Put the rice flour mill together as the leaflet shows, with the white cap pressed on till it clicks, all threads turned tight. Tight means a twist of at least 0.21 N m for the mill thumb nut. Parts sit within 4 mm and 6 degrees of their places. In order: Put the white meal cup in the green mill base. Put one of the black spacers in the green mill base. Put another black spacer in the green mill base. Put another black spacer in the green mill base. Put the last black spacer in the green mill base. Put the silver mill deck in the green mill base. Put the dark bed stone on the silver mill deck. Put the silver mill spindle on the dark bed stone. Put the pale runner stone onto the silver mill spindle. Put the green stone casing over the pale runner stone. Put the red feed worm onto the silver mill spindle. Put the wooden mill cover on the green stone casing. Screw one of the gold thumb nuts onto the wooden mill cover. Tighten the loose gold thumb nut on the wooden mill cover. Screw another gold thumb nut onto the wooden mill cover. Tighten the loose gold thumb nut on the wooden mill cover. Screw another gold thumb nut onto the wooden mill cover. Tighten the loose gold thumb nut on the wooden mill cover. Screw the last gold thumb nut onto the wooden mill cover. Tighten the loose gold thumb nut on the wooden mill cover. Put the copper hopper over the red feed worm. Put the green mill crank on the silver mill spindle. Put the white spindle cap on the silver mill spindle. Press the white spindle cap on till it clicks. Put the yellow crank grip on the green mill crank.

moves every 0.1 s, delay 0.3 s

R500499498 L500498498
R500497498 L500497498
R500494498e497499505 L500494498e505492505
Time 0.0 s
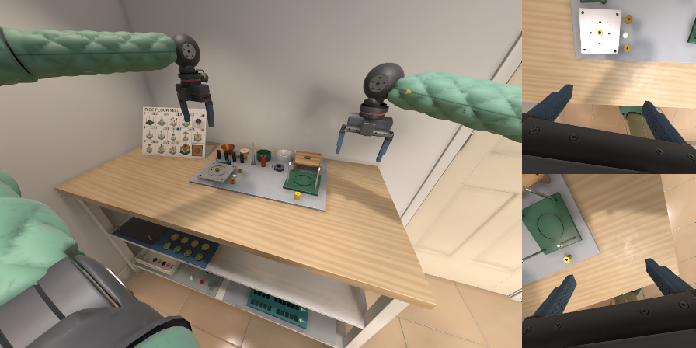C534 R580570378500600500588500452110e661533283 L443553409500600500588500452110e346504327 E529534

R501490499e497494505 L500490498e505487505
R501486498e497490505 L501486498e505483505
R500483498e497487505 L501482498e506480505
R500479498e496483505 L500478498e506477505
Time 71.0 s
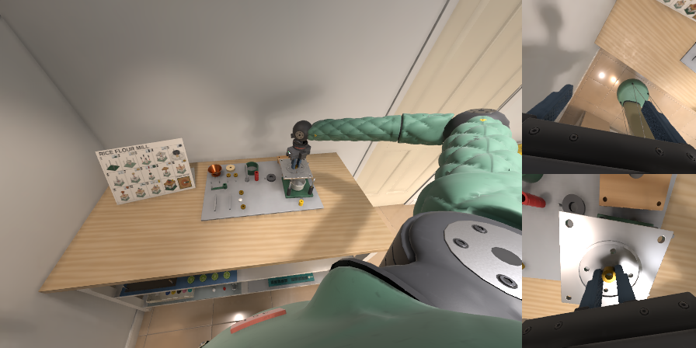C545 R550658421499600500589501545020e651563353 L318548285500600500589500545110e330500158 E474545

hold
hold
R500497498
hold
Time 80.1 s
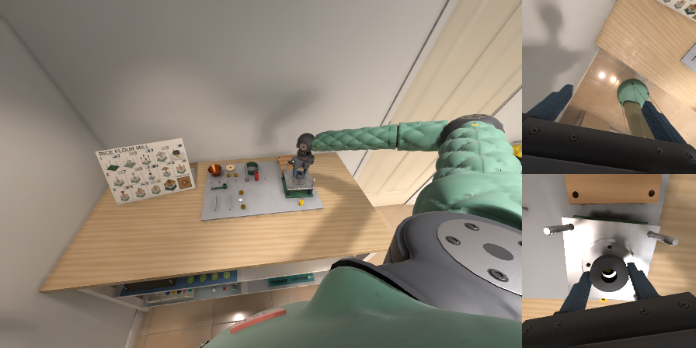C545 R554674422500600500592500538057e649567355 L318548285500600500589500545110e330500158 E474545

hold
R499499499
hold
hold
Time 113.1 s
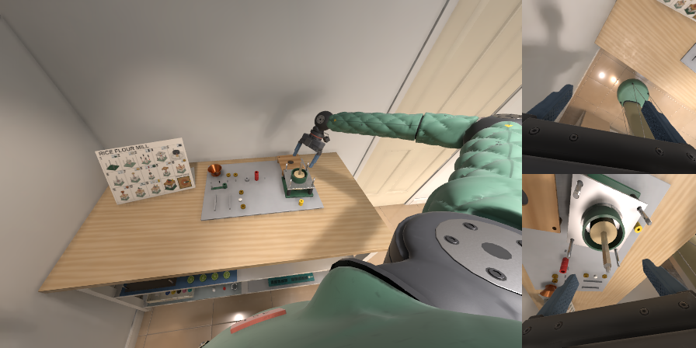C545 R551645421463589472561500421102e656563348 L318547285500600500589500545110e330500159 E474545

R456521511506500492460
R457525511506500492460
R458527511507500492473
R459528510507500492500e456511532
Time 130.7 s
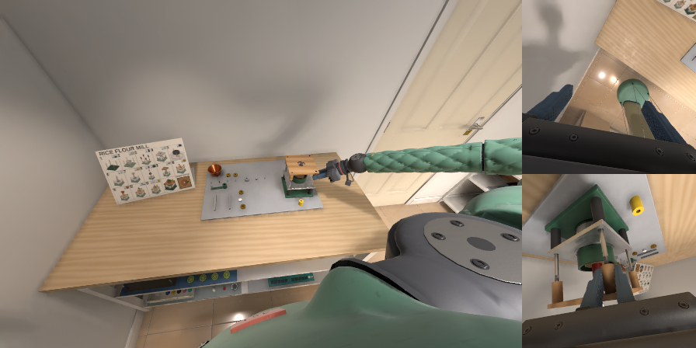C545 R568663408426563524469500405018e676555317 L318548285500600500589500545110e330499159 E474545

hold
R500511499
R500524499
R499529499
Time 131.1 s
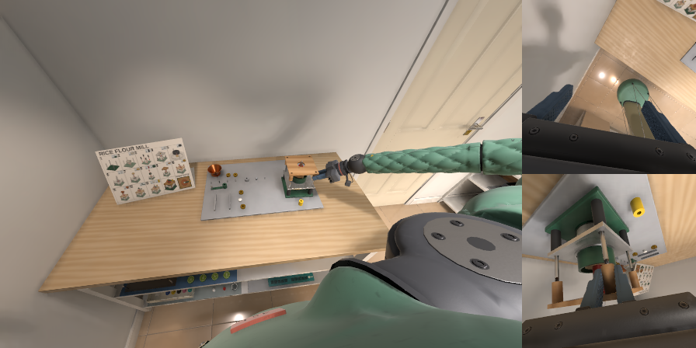C545 R568663409426563524469500405018e676555318 L318548285500600500589500545110e330499159 E474545

R500526499
R500519499
R500509499500500500514
R500502498
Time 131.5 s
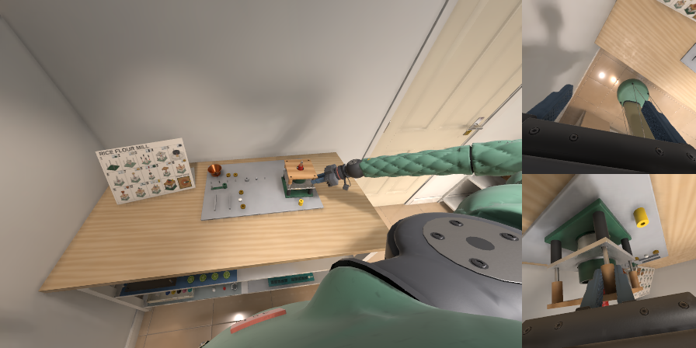C545 R568674409426563524469500405018e673558324 L318548286500600500589500545110e330499159 E474545

hold
hold
R501497499
R509490496
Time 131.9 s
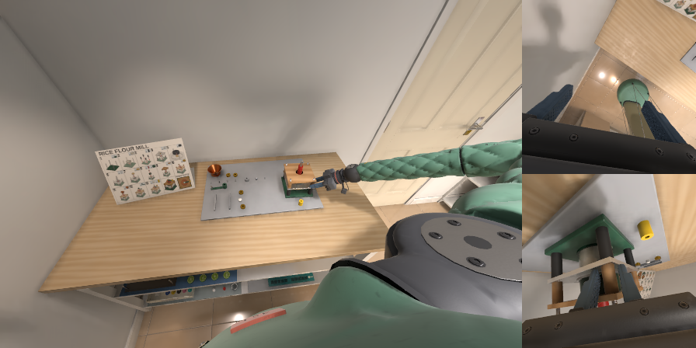C545 R568678408426563524469500405032e672559325 L318548285500600500589500545110e330500159 E474545

R518482493
R520476492
R515471493
R502464495500497499500
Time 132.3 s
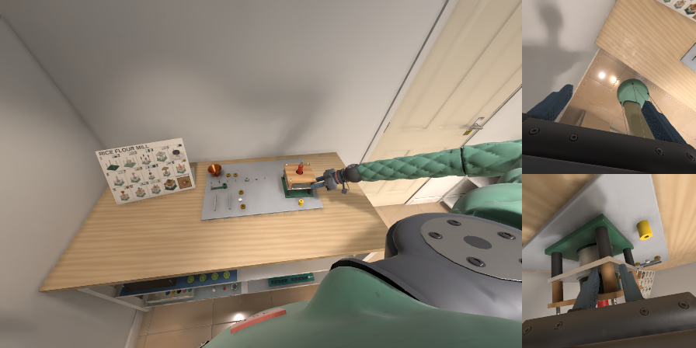C545 R571676407426563524469500405032e675557321 L318548285500600500589500545110e330499159 E474545

R487460497499493497500
R470465499498486493500
R458476499498481490511
R451487499499478488500
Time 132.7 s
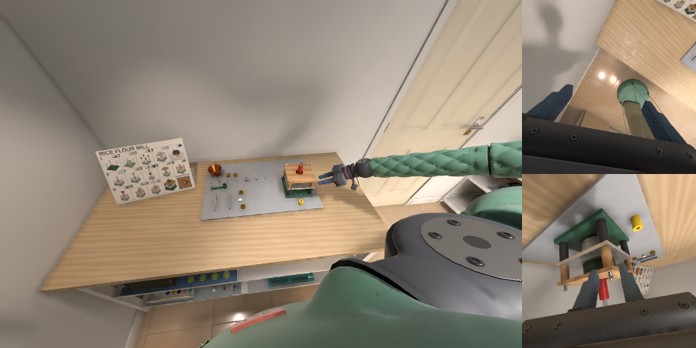C545 R574662406426564522472500404032e677551314 L318547286500600500589500545110e329499160 E474545

R449494498500476488500
R449500498501475488500e470523551
R450503498502475488500
R449505499504474487500
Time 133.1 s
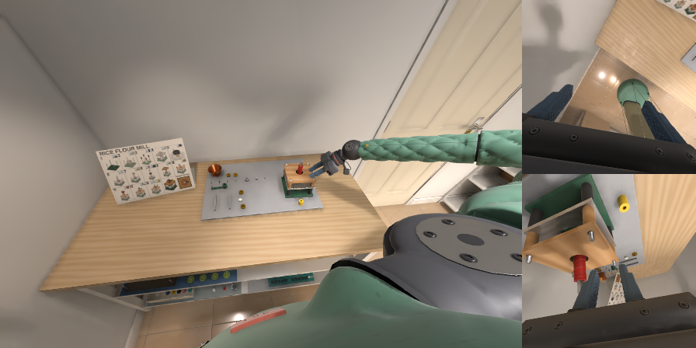C545 R556654405434575500501500400043e671558327 L317548286500600500589500545110e330499160 E474545

R449508499504475488500
R450510500505476489500
R451511501506476489500e448515550
R453512501507477490500
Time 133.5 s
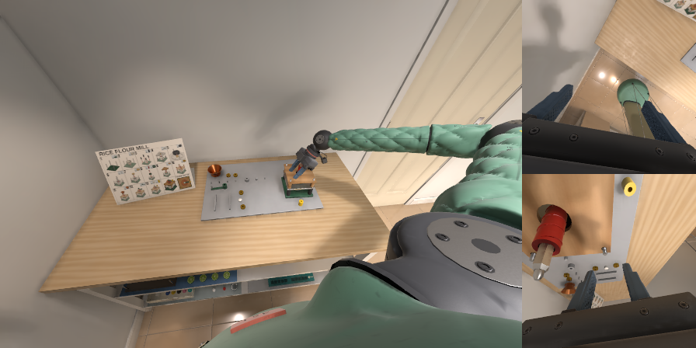C545 R534657405453586481538501407043e655567348 L318548285500600500589500545110e330500159 E474545

R451513501508476491500
R454515502509477492500
R453515503510477493500
R454516504510478494500
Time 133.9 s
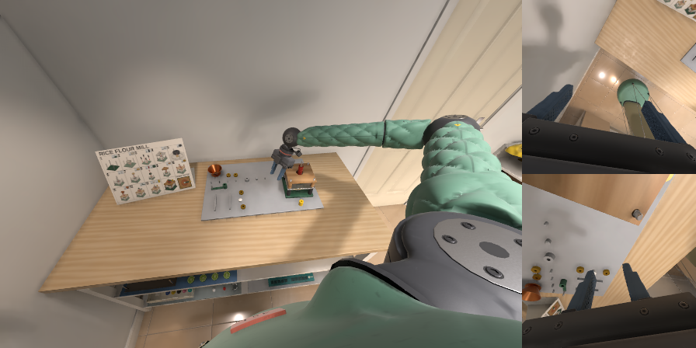C545 R513662405475594476568500427043e633573367 L318548285500600500589500545110e331500158 E474545

R453518504511477494500e439510529
R454521504511478495500e440509525
R456521505511479497500e443510520
R464521504509482498500
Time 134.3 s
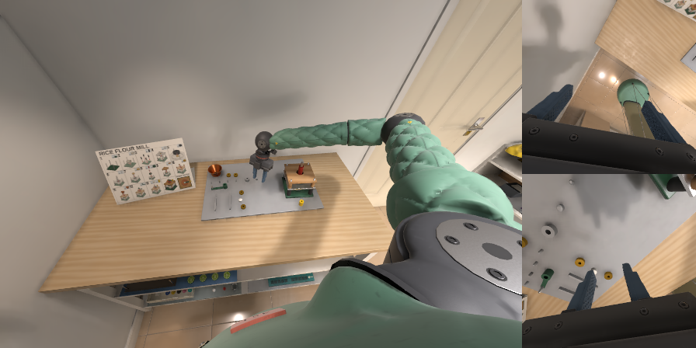C545 R492670407492598485589500455043e609578380 L318548285500600500589500545110e331500158 E474545

R474519502507487499500
R487512501504493500500
hold
hold
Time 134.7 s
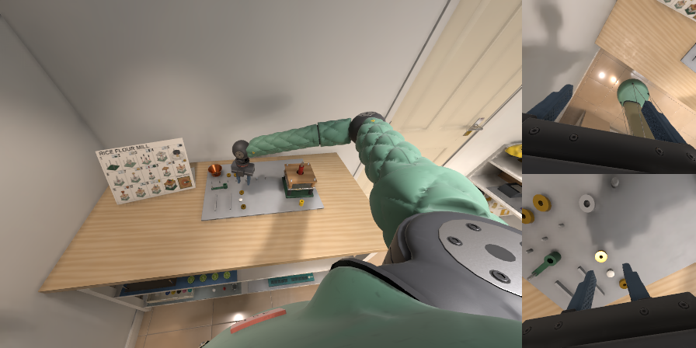C545 R475680409500600498599500483043e591582386 L319548285500600500589500545110e332500158 E474545

hold
hold
hold
hold
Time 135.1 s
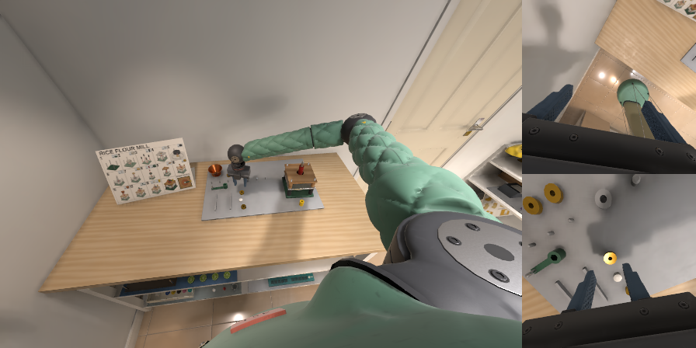C545 R472682409500600500599500487043e590582386 L319548285500600500589500545110e331500158 E474545

R503499500
hold
hold
hold
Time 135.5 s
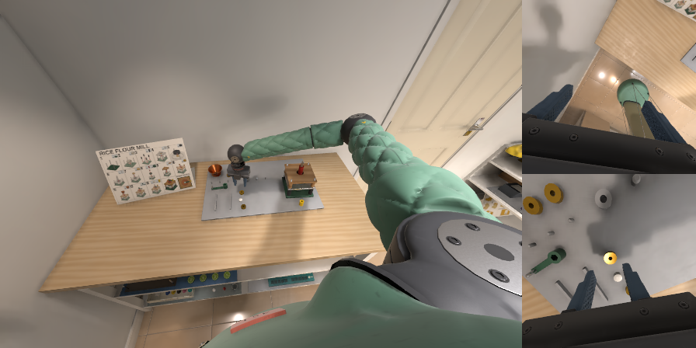C545 R472682409500600500599500487043e590582386 L319548285500600500589500545110e331500158 E474545

R501499499
R501507499
R501522499
R501532499
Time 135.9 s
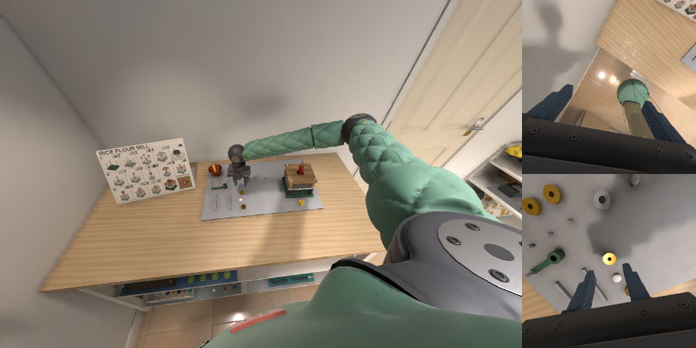C545 R473682409499600500599501487043e590582386 L319548285500600500589500545110e331500158 E474545

R502535499
R502527500
R501516499
R501506499
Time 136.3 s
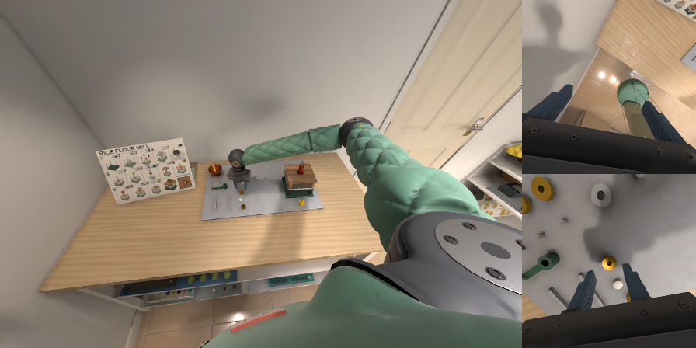C545 R473693409500600500599500487043e587588385 L319548285500600500589500545110e331500158 E474545

hold
hold
R501499500500500500460
R501499500500500500460
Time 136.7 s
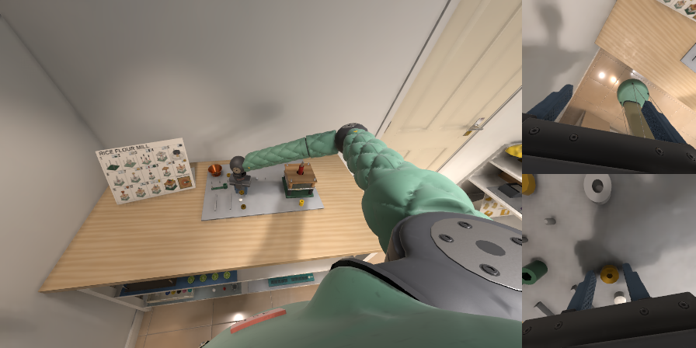C545 R473699409500600500599500487043e586591385 L319548284500600500589500545110e331500157 E474545

R501499500500500500460
R502499500500500500468
R502497499
R502490499
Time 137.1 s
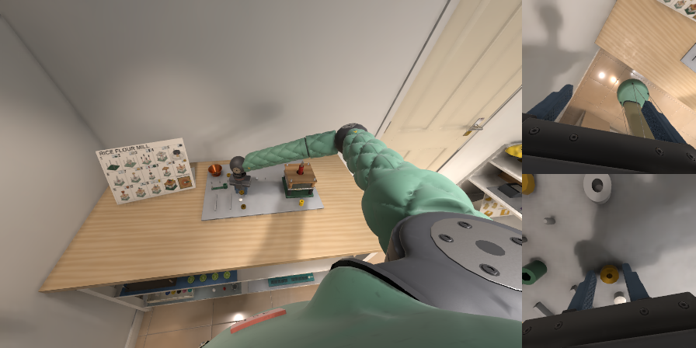C545 R473699409500600500599500487027e586591385 L319548285500600500589500545110e331500158 E474545

R504480500
R513468503500499500500
R524460507500497500500
R535460509500496500500e528476497
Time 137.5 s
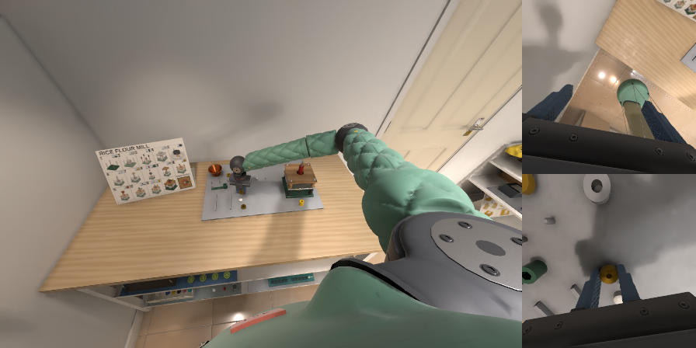C545 R473697409500600500599500487027e588589385 L319548285500600500589500545110e332500157 E474545

R541467510500496500500
R545472513500495500500
R548475514499495500500
R548477513499494500500
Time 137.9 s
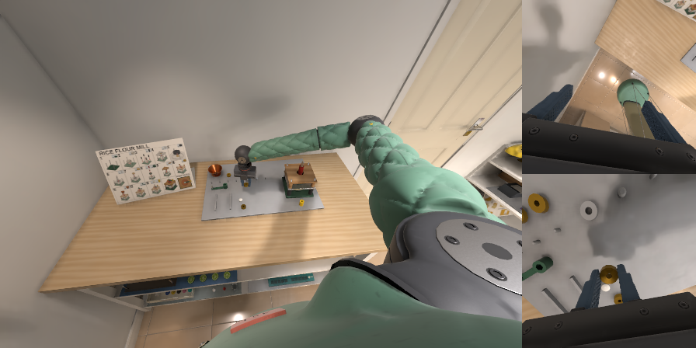C545 R484681412500600501600500491027e602579383 L319548285500600500589500545110e332500157 E474545

R548479514500494500500
R549481514500495500500e530485486
R551482514500494500500
R550483514500494500500
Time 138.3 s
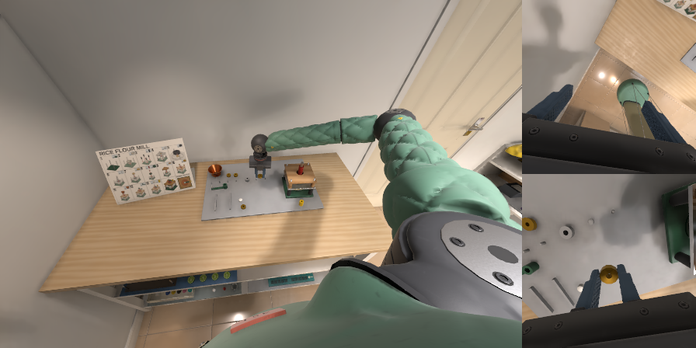C545 R504671419499600500600501500027e619572376 L318548285500600500589500545110e331500158 E474545

R552485514500494499500
R552488514500494499500
R551489514500495500500
R552490514500495500500
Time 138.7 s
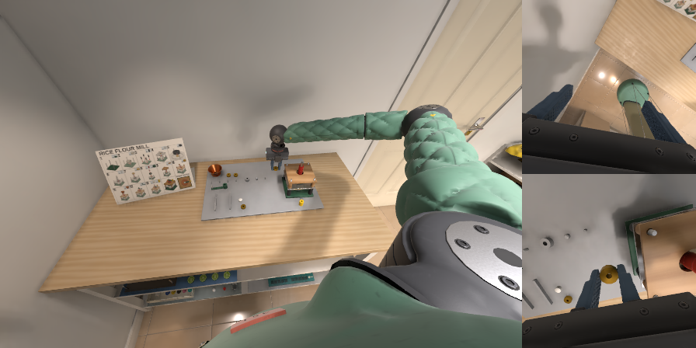C545 R526663425499600500600501509027e634566367 L318548285500600500589500545110e331500158 E474545

R552492514500494500500e518493485
R551496514500494500500e516493486
R550499514501494500500
R538505510501496499500
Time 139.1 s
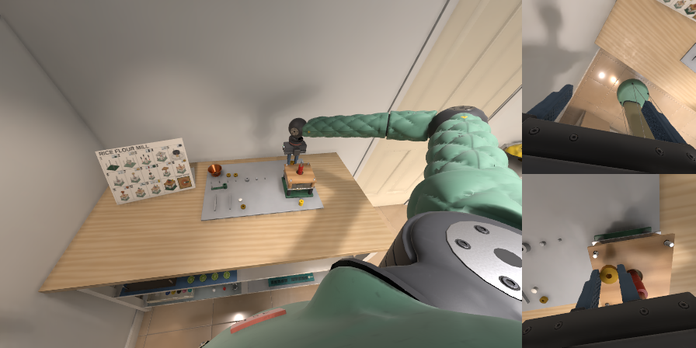C545 R548659432499600500599501517027e646563358 L318548285500600500589500545110e330500158 E474545

R524509506500497499500
R511506503
hold
hold
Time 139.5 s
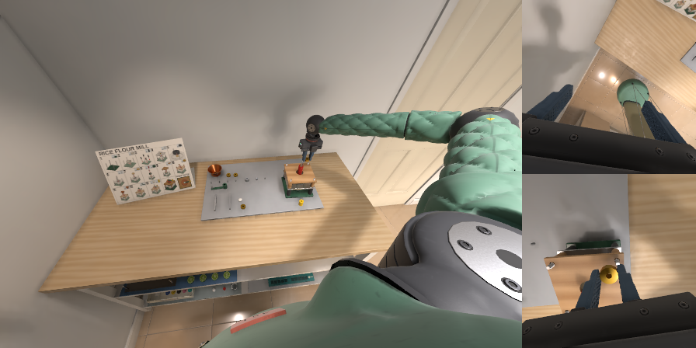C545 R566661438500600500597500525027e651562353 L318548285500600500589500545110e330500158 E474545

R499498498
hold
hold
R500498498
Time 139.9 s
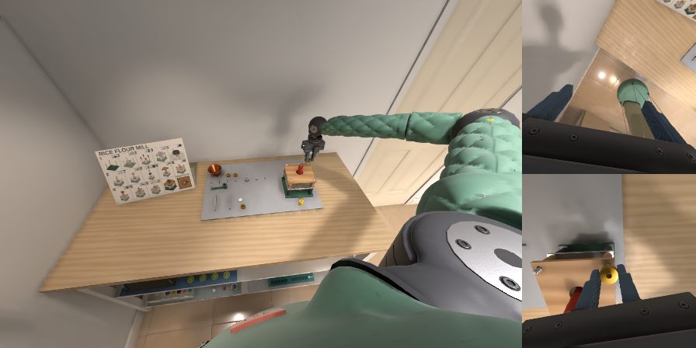C545 R568662438500600500597500526027e651562353 L318548285500600500589500545110e330500158 E474545

R499498498
hold
hold
hold
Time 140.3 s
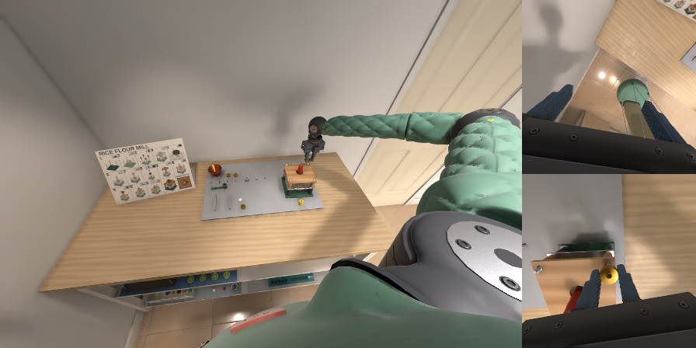C545 R568662438500600500597500525027e651562353 L318548285500600500589500545110e330500158 E474545

R500502499
R500505499
R500506499
R500505499
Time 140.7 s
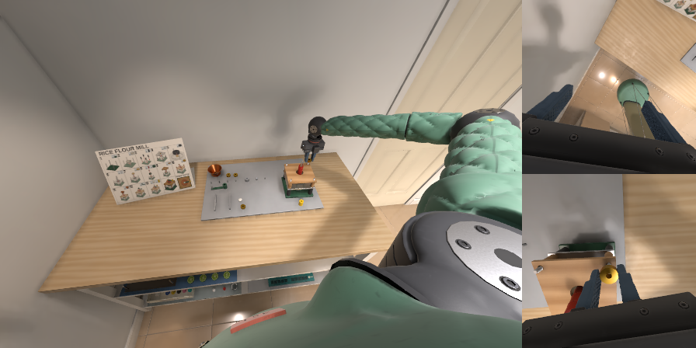C545 R568662438500600500597500525027e651563353 L318548285500600500589500545110e330500158 E474545

hold
hold
hold
R500503499
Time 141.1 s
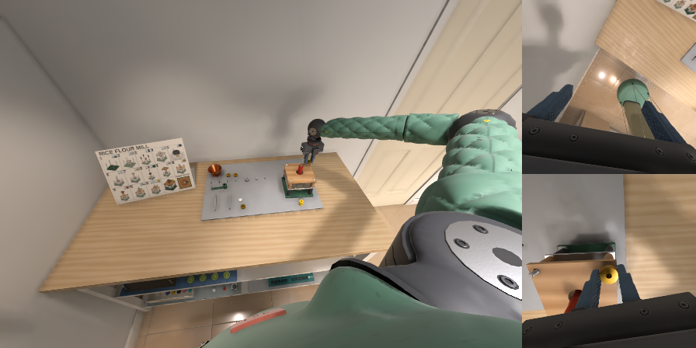C545 R568665438500600500597500525027e650563353 L318548285500600500589500545110e330500158 E474545

R500507499500504501500
R501505499500523500500
R500501498500544500500
R500501498500554500500e495501505
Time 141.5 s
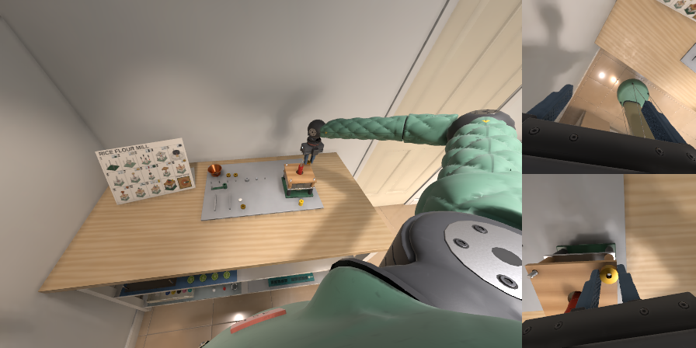C545 R568667438500600500597501523027e650564354 L318548285500600500589500545110e330500158 E474545

R500501498500556500500
R500501498500555500500
R500501498500555500500
R500501498500556500500e495500505
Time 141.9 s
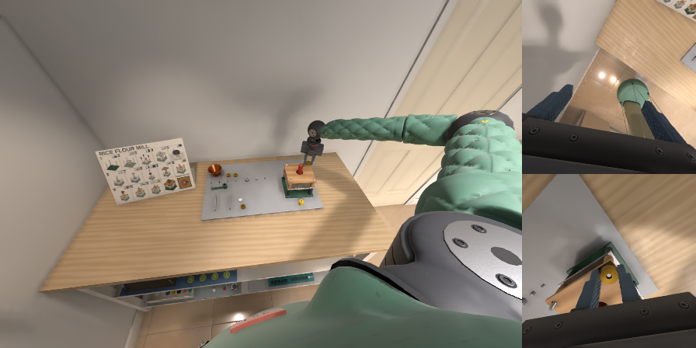C545 R568667439500600500587500452027e650564354 L318548285500600500589500545110e330500159 E474545

R500501498500555500500
R500501498500556500500
R500501498500555500500
R500501498500557500500
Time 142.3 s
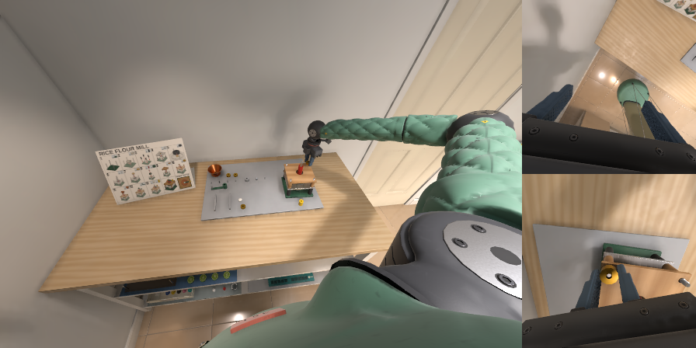C545 R568667439500600500523500403027e650564354 L318548285500600500589500545110e330500159 E474545

R500501498500555500500
R500501498500554501500e495501505
R500501498500556501500
R500500498500556500500
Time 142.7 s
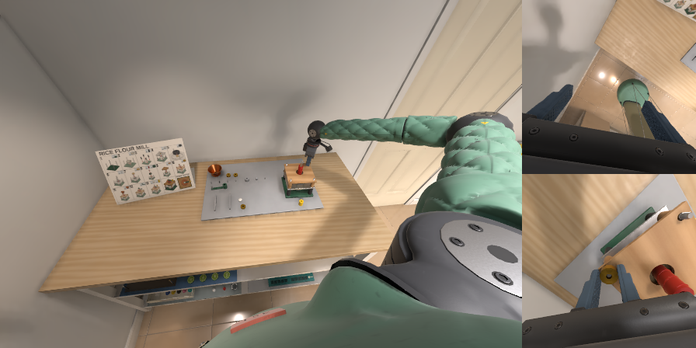C545 R568667438500600500444500417027e650565354 L318548285500600500589500545110e330500159 E474545

R500500498499555500500
R499500498499555500500e494502506
R499500498500556500500
R499500498500555500500
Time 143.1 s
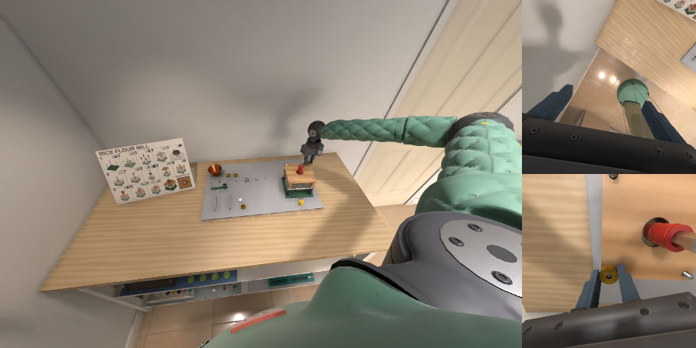C545 R568667438500600500401500486027e651565353 L318548285500600500589500545110e330500158 E474545

R500500498500555500500
R500500498500556500500e494501506
R500500499499556500500
R500500499499556500500
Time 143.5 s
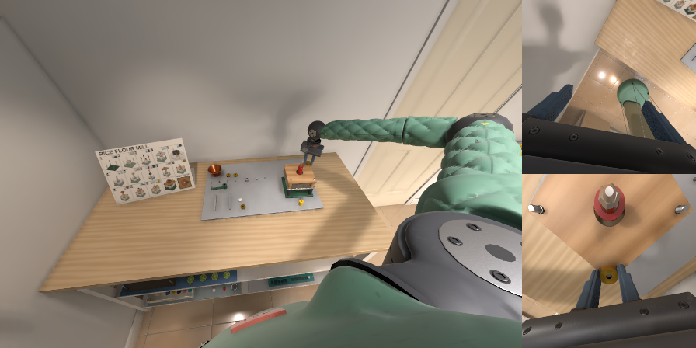C545 R568667438500600500423500564027e651566353 L318548285500600500589500545110e330500158 E474545

R500500499500555500500
R500500499500555500500
R500500499500553500500e495501505
R500500499500533500500
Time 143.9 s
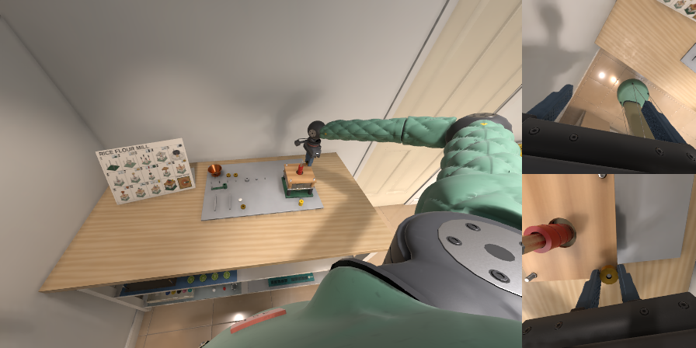C545 R568667438500600500495500600027e650566353 L318548285500600500589500545110e330500158 E474545

R500500498500511500500
hold
hold
R500500498500500500510
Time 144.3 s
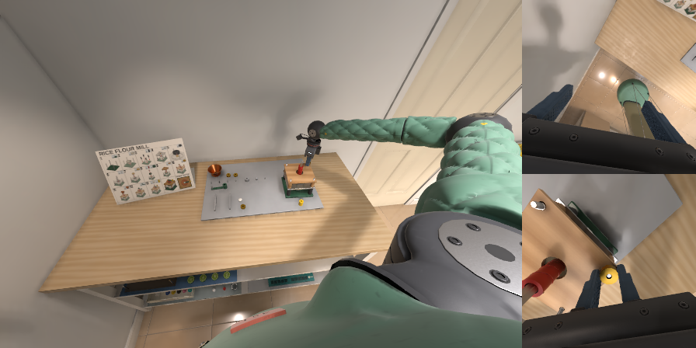C545 R568667438500600500544500590027e650566353 L318548285500600500589500545110e330500158 E474545

R500500498500500500508
hold
hold
R500498499500497500500
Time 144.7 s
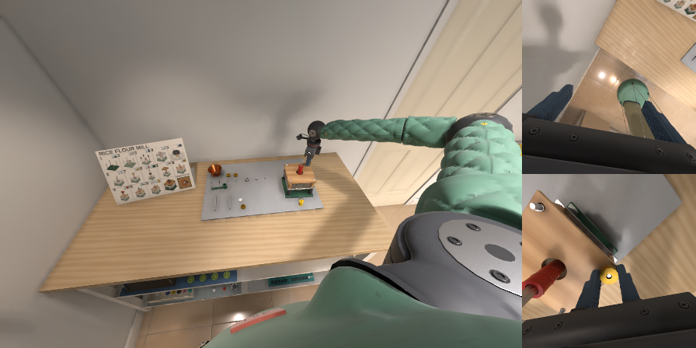C545 R568667438500600500544500590037e650566353 L318548285500600500589500545110e330500158 E474545

R500498499500478500500
R500498499500459500500
R500498499500450500500
R500498499500448500500
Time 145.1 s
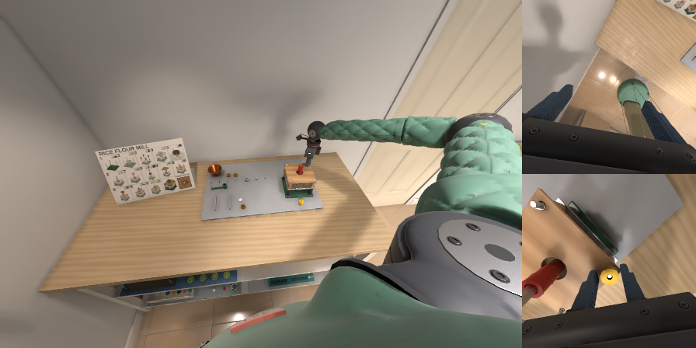C545 R568668438500600500532500595035e650566353 L318548285500600500589500545110e330500158 E474545

R501498499500448500500e495499505
R501498498500447500500
R500498499501448501500
R500499498501449501500
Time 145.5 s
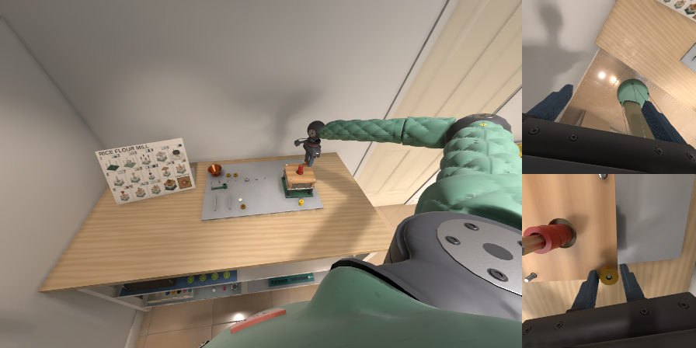C545 R568668438500600499456501590035e650566353 L318548285500600500589500545110e330500158 E474545

R501498499500449500500e495500505
R501498499500449500500
R500498499500448500500
R500499498500448500500
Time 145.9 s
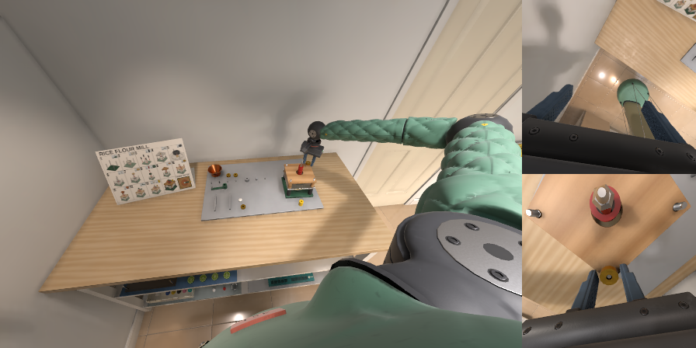C545 R568668438500600500406500533035e650566353 L318548285500600500589500545110e330500158 E474545

R500498499501449500500e495500505
R500498499501448500500
R500498499500448500500
R501499499500449500500
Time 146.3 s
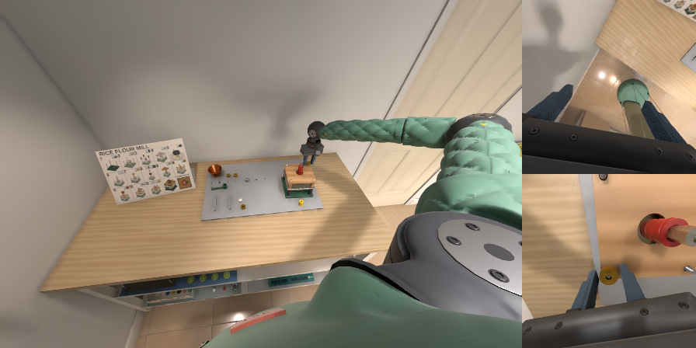C545 R568668438500600500410500456035e650566353 L318548285500600500589500545110e330500158 E474545

R501498499500448500500e495498506
R500498499500448500500
R500498500500448500500
R501499499500449500500
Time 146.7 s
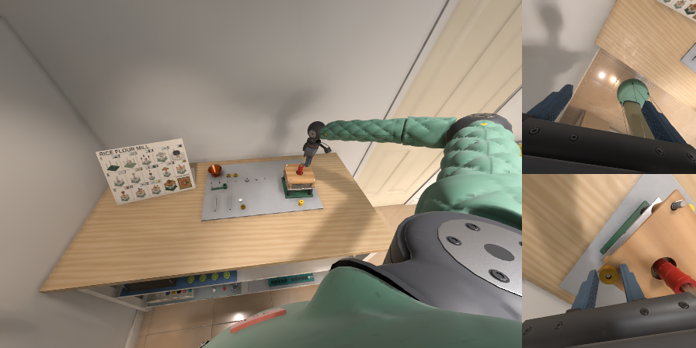C545 R568667438500600500467500406035e650564354 L318548285500600500589500545110e330500158 E474545

R501499498500449500500
R500498499500449500500e494499506
R500498499500449500500
R500498499500448500500
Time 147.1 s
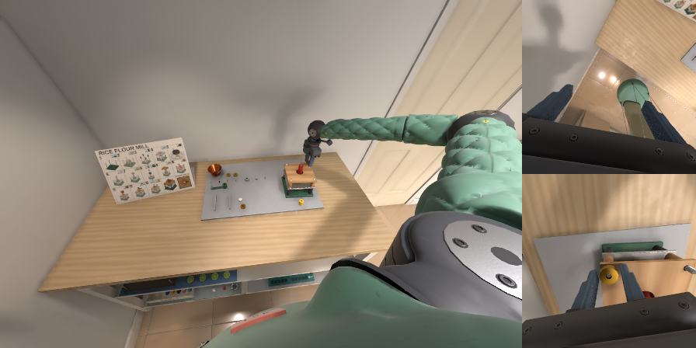C545 R568666438500600500544500410035e650564353 L318547285500600500589500545110e330500158 E474545

R500499499500448500500
R500498499500448500500
R500499499500449500500e495499505
R500499499500451500500
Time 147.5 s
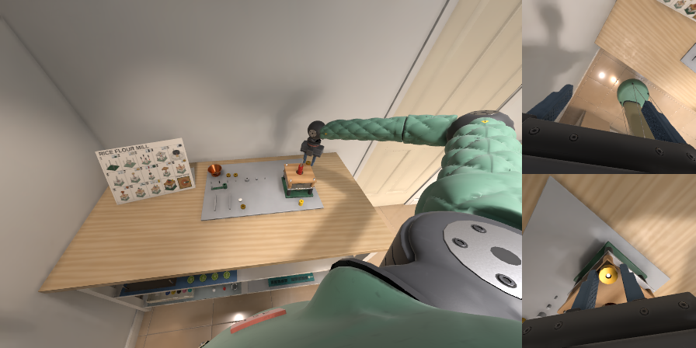C545 R568667438500600500595500468035e650564354 L318548285500600500589500545110e330500158 E474545

R500498499500469500500
hold
hold
R500498499500500500465
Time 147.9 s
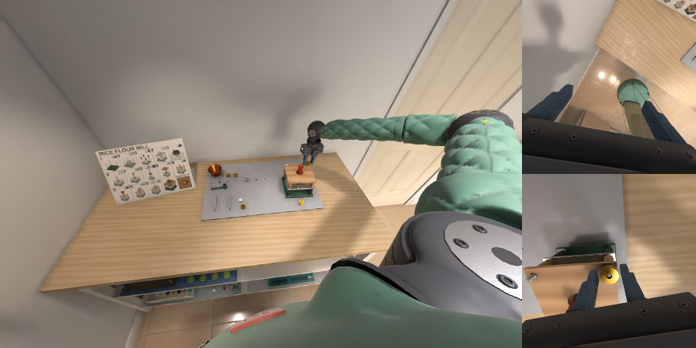C545 R568667438500600500595500531035e650564354 L318548285500600500589500545110e330500158 E474545

hold
hold
hold
R500499499500504500500
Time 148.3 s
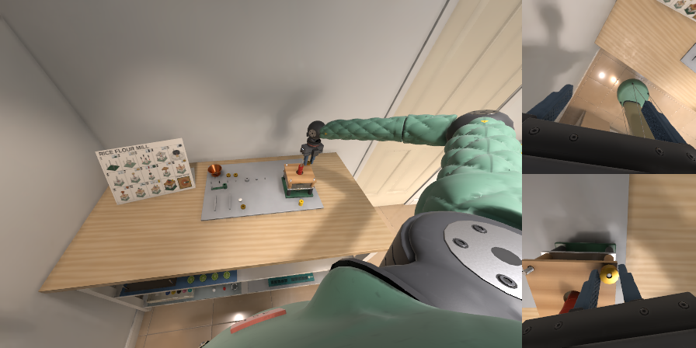C545 R568667438500600500595500533027e650564354 L318548285500600500589500545110e330500158 E474545

R500499499500524500500
R500499499500544500500
R500499499500553500500e496500504
R500499499500555500500
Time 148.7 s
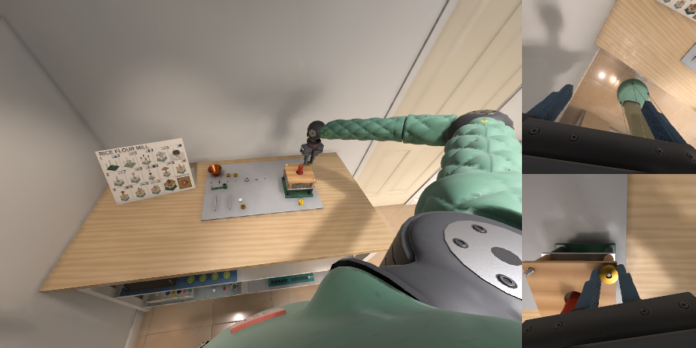C545 R568667438500600500598500518027e650564354 L318548285500600500589500545110e330500158 E474545

R500499499500556500500
R500499498500555500500
R500499498500554500500
R500499498500555500500e495499505
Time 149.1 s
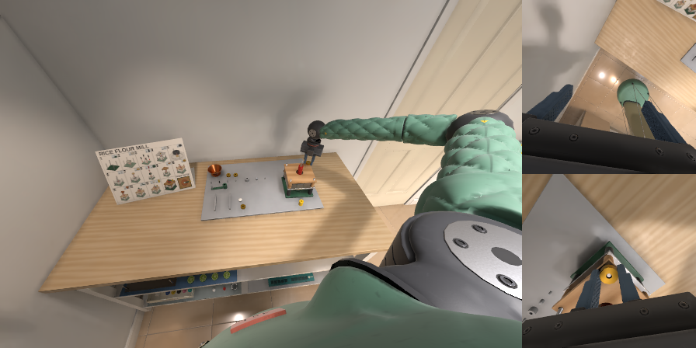C545 R568667438500600500580500440027e650564354 L318548285500600500589500545110e330500158 E474545

R500499498500556500500
R500499498500556500500
R500499498500556500500
R500499498500555500500
